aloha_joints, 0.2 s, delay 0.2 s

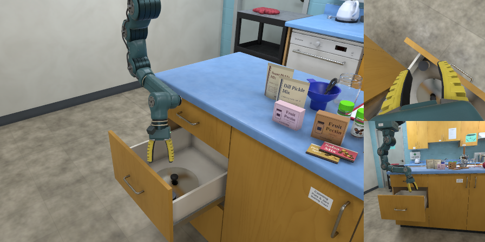R joints 94 -43 36 93 -13 -65 39, -127 -272 309, -23 -34 -91, -77 63 -4, 62. Torso joints 329. Base. Camera -624 -1064 1024, 52 69 -50, 80 -61 0
[1.648, -0.748, 0.622, 1.616, -0.223, -1.128, 0.680, 0.67, 0.329, 0.000, 0.000, 0.000]

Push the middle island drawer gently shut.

[2.164, -0.564, 0.691, 1.493, 0.198, -1.316, -0.156, 0.66, 0.329, 0.000, 0.000, 0.000]
